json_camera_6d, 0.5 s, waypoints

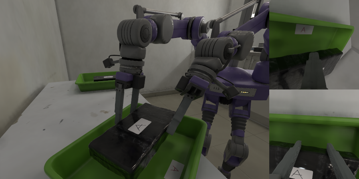R -26 83 415, -11 96 26, 57 -16 81, 61. L 91 100 339, -51 85 -11, -12 -20 -97, 0. Camera 313, -1 -94 -34
{"right": {"position": [-0.026, 0.083, 0.415], "rotation": [-0.817, -0.240, 0.524, 0.566, -0.158, 0.809], "gripper": 0.061}, "left": {"position": [0.091, 0.100, 0.339], "rotation": [0.851, 0.483, -0.207, -0.123, -0.200, -0.972], "gripper": 0.000}}

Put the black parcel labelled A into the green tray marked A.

{"right": {"position": [-0.013, 0.142, 0.420], "rotation": [-0.826, -0.214, 0.521, 0.555, -0.147, 0.819], "gripper": 0.060}, "left": {"position": [0.086, 0.152, 0.359], "rotation": [0.839, 0.506, -0.200, -0.119, -0.188, -0.975], "gripper": 0.000}}
